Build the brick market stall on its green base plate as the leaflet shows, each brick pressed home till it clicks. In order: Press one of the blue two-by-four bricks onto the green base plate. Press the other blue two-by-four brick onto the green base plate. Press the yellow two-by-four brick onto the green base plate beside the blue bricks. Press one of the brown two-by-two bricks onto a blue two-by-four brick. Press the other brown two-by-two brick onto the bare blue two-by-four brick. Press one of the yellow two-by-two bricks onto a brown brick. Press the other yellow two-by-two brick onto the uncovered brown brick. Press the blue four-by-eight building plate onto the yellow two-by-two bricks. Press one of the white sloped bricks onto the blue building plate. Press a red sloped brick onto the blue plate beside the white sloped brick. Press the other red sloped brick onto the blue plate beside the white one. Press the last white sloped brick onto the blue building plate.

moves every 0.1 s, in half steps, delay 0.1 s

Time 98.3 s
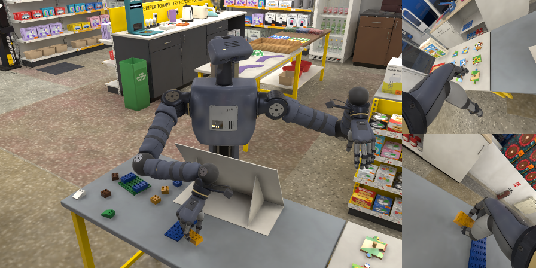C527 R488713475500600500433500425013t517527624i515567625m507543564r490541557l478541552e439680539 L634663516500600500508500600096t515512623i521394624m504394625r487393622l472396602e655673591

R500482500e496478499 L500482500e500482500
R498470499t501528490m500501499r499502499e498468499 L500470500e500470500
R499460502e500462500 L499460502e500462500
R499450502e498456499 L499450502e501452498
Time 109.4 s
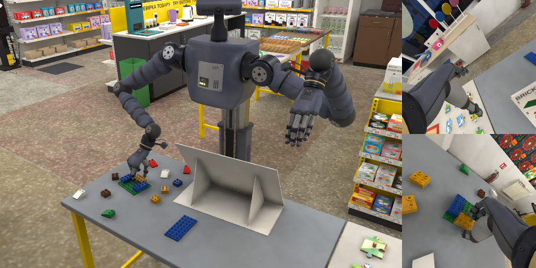C527 R425720576499600501428500430027t514518624i515574625m507544564r490542557l478541552e399642654 L568617476500600500556500583096t515512623i521394624m504394625r487393622l472396602e623627531

R484470505500506500500t501499500m500500506r500499503l501498503e488480504
R467464510500514500500i500501501m500500506r500500502l501498503e484472509
R439462519500524500500r500500502e483462524
R415464526498532499500r500500502e485454533
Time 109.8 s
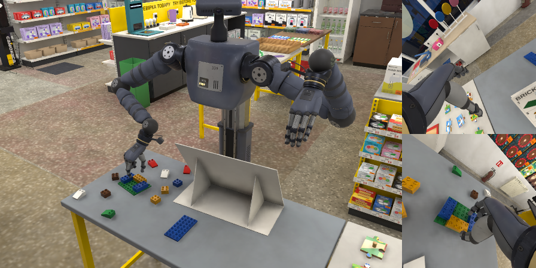C527 R420713577499600501424500435031t515515624i515578625m507544572r490541561l479538557e397638656 L568617476500600500557500583096t515512623i521394624m504394625r487393622l472396602e623627530

R401472530498538499500m500500501r500500502l500500502
R401484530500538500500r500500502
R421510526500538500500r500500502l500501501
R445532517500534500500r500500502l500501501
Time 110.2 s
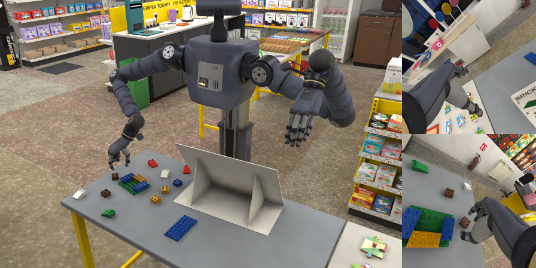C527 R399709583499600500409500458031t515515624i515578626m507544574r490541564l478538559e394630662 L568617476500600500557500583096t515512623i521394624m504394625r487393622l472396602e623627530

R471538509500526500500
R488530504500518500500r500500501
R497516501500510500500
hold
